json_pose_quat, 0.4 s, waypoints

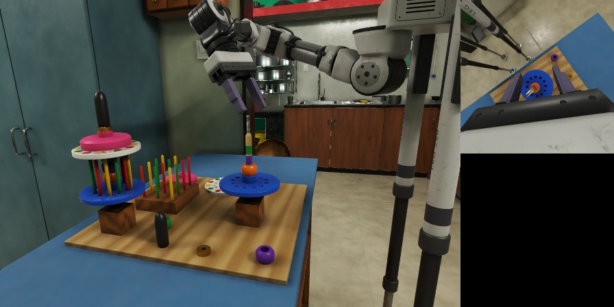R 513 241 1110, -48 20 -85, 39 92 0, 60. Base. Camera 351 862 1172, 31 -92 -25, -95 -31 -4
{"arm": {"position": [0.513, 0.241, 1.110], "rotation": [0.268, -0.194, -0.942, -0.053], "gripper": 0.060}, "base": [0.000, 0.000, 0.000]}

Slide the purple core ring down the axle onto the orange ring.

{"arm": {"position": [0.477, 0.322, 0.974], "rotation": [0.326, -0.096, -0.940, -0.030]}}
